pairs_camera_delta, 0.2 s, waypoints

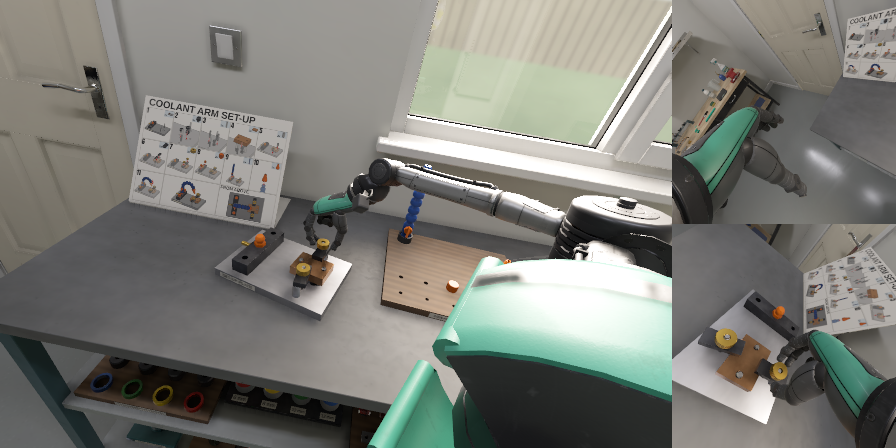R -27 40 689, -13 83 54, -92 -31 25, 33, tips 15 22 125, 24 71 126, 6 70 125, -10 40 66, -21 39 60. L -353 -165 162, -14 83 53, 79 42 -45, 96, tips 15 12 123, 21 -106 124, 4 -106 125, -13 -107 122, -28 -104 102. Base. Head -53 26. Camera 488, 14 -83 -53

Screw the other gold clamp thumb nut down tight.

R: position x=-2 y=-1 z=+0 rotation rx=+6.6 ry=-40.2 rz=-25.4 grip=-1 thumb thumb_x=-1 thumb_y=+0 thumb_z=+0 index index_x=+0 index_y=+1 index_z=+0 ring ring_x=+0 ring_y=+0 ring_z=+0 little little_x=+0 little_y=+0 little_z=+0 | L: position x=+0 y=+0 z=+0 rotation rx=-0.1 ry=+0.0 rz=+0.0 | base forward=+0 left=+0 turn_left=+0.0 | head pan=+0.8 tilt=-0.4
